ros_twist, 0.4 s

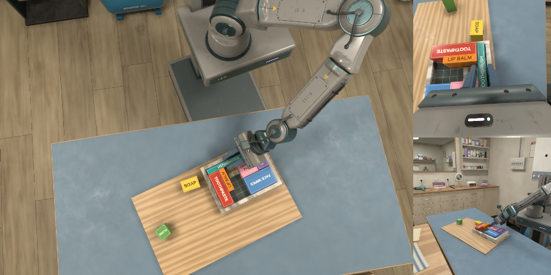R 466 -161 63, 6 -72 -70, -100 -8 0, 24. Base. Camera 564 -270 1105, -19 7 -98, 36 93 -1

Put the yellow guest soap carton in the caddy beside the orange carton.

twist: {linear: {x: 0.000, y: 0.000, z: 0.018}, angular: {x: 0.00, y: 0.00, z: 0.00}}
gripper: {position: 0.024}
cmd_vel: {linear: {x: 0.000, y: 0.000}, angular: {z: 0.000}}
